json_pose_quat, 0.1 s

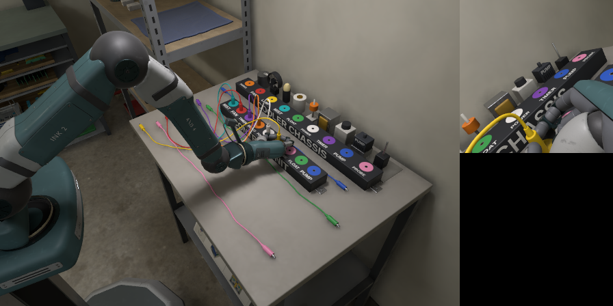R 721 92 899, 68 65 -32, 68 -73 -3, 2, tips 18 36 105, 19 58 108, 7 46 62. Base. Camera 349 -540 1537, 23 69 -69, 92 -38 -8
{"arm": {"position": [0.721, 0.092, 0.899], "rotation": [0.224, -0.760, -0.291, -0.537], "gripper": 0.002, "thumb": [0.018, 0.036, 0.105], "index": [0.019, 0.058, 0.108], "middle": [0.007, 0.046, 0.062]}, "base": [0.000, 0.000, 0.000]}

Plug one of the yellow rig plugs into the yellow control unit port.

{"arm": {"position": [0.722, 0.093, 0.896], "rotation": [0.224, -0.760, -0.290, -0.537], "gripper": 0.009, "thumb": [0.018, 0.029, 0.106], "index": [0.018, 0.064, 0.108], "middle": [0.007, 0.046, 0.064]}}
